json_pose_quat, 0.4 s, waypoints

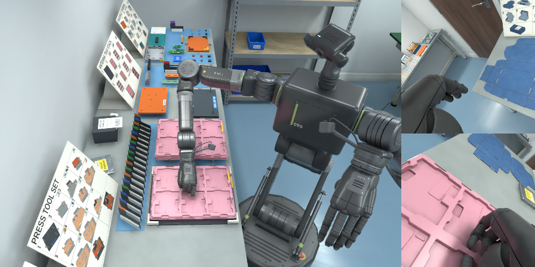R 416 -321 28, -1 4 -100, 82 57 1, 5, tips 18 33 106, 18 60 108, 6 45 63, -10 42 56, -22 41 51. L 606 165 487, 0 0 -100, -100 0 0, 96, tips 15 12 123, 21 -106 124, 4 -106 125, -13 -107 122, -28 -104 102. Base. Camera 1109 106 1095, -64 -37 -67, -53 85 4
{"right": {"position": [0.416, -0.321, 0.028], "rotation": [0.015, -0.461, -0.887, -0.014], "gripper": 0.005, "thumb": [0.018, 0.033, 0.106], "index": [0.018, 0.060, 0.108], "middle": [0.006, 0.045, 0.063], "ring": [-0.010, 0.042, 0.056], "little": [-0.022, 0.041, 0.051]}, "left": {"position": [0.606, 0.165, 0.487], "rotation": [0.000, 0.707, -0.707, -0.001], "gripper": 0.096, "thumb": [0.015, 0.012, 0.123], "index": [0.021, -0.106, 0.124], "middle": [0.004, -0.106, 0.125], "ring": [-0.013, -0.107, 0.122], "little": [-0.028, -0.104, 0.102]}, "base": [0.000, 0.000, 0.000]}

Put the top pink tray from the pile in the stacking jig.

{"right": {"position": [0.417, -0.320, 0.012], "rotation": [0.017, -0.463, -0.886, -0.013], "gripper": 0.000, "thumb": [0.018, 0.038, 0.104], "index": [0.019, 0.054, 0.105], "ring": [-0.011, 0.042, 0.056], "little": [-0.021, 0.041, 0.052]}, "left": {"position": [0.607, 0.165, 0.487]}}
